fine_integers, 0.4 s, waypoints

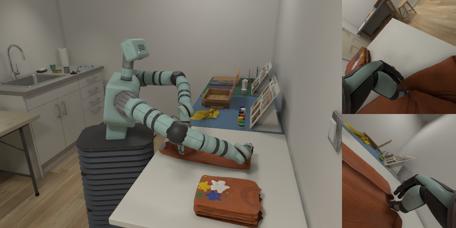R 658 -309 32, 33 40 -85, 55 66 52, 16, tips 13 25 105, 18 54 106, 3 54 105. L 338 -234 45, 6 19 -98, 27 94 20, 19, tips 13 -23 104, 18 -55 105, 4 -55 105. Base. Camera 197 -1399 690, 7 93 -35, 100 -9 -3
65801,-30904,3220,9741,26886,7537,1638,1283,2484,10489,1782,5351,10556,328,5412,10497,33828,-23408,4531,4283,30600,3048,1879,1275,-2346,10426,1758,-5497,10540,364,-5473,10538,0,0,0

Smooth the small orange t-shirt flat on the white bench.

65481,-31426,6068,10510,26887,6678,1722,1236,2428,10468,1799,5414,10557,330,5396,10534,33671,-23641,7243,4084,30915,1680,1862,1272,-2357,10426,1789,-5570,10472,367,-5465,10541,-1,1,2
